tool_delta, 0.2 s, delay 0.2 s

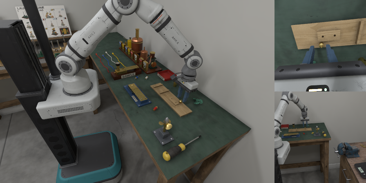R 259 495 599, 0 100 0, -46 0 89, 32. Camera 1426, 2 61 79, 100 -3 0

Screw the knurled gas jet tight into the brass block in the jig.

R499503508500500500500
